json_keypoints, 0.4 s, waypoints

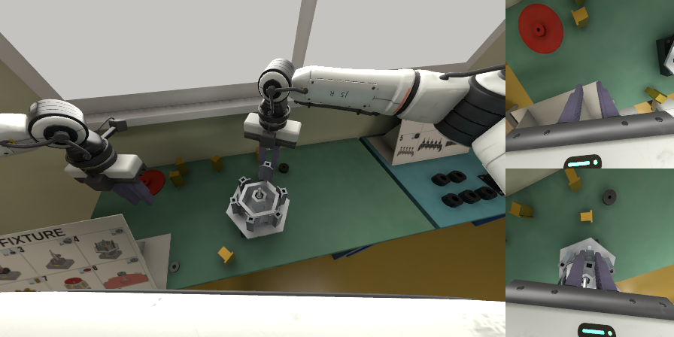R 473 -40 196, 0 0 -100, -30 -95 0, 21. L 363 315 175, 0 0 -100, 0 -100 0, 31. Base. Head 1 52. Camera 145 1 603, 62 1 -79, 2 -100 0
{"right": {"points": [472.5, -40.0, 315.7, 479.0, -20.5, 195.8, 466.7, -59.4, 195.7]}, "left": {"points": [363.4, 314.9, 295.3, 363.2, 289.7, 175.3, 363.3, 340.3, 175.4]}, "base": [0.0, 0.0, 0.000], "head": [0.016, 0.907]}

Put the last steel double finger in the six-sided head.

{"right": {"points": [472.3, -40.1, 288.2, 475.4, -30.6, 168.2, 469.3, -49.7, 168.2]}, "left": {"points": [363.2, 314.9, 295.4, 363.1, 289.7, 175.4, 363.2, 340.3, 175.4]}}
